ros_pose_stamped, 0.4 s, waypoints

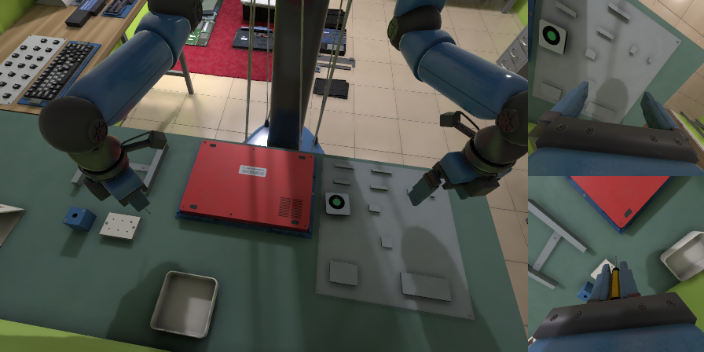R 588 -264 124, 0 0 -100, 58 81 0, 18. L 480 339 135, 0 0 -100, -30 95 0, 94. Base. Camera 794 19 633, -51 -7 -86, -16 99 2
right_pose: {position: {x: 0.5879, y: -0.2645, z: 0.1241}, orientation: {x: -0.305, y: -0.952, z: 0.001, w: 0.001}}
right_gripper: {position: 0.0176}
left_pose: {position: {x: 0.4797, y: 0.3391, z: 0.1354}, orientation: {x: -0.151, y: 0.989, z: 0.000, w: 0.001}}
left_gripper: {position: 0.0940}
base: {forward: 0.0000, left: 0.0000, turn_left: 0.000}

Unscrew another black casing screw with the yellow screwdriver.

right_pose: {position: {x: 0.5748, y: -0.2115, z: 0.1241}, orientation: {x: -0.582, y: -0.813, z: -0.002, w: -0.002}}
right_gripper: {position: 0.0000}
left_pose: {position: {x: 0.4797, y: 0.3390, z: 0.1354}, orientation: {x: -0.151, y: 0.989, z: 0.000, w: 0.001}}
base: {forward: 0.0001, left: -0.0002, turn_left: 0.000}
